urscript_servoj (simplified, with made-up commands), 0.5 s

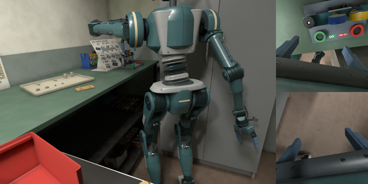R joints -42 7 26 56 10 -31 57, -156 -444 494, -27 -21 -94, -96 -5 29, 110. L joints 96 42 -86 98 95 -97 89, 474 187 1058, 1 0 -100, 54 -84 1, 110. Torso joints 424. Base. Camera -870 368 1181, 93 -16 -34, -19 -98 -5
right: servoj([-0.7305, 0.1162, 0.4623, 0.9720, 0.1784, -0.5371, 0.9978])
right: rq_move(0)
left: servoj([1.6724, 0.7399, -1.4942, 1.7124, 1.6616, -1.6973, 1.5505])
left: rq_move(0)
set_torso([0.424])
set_base([0.000, 0.000, 0.0000])

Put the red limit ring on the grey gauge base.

right: servoj([-0.7313, 0.1158, 0.4626, 0.9741, 0.1781, -0.5383, 0.9980])
left: servoj([1.7190, 1.0980, -1.4055, 2.0391, 1.7666, -1.8003, 1.4245])
set_base([0.000, 0.000, 0.0001])
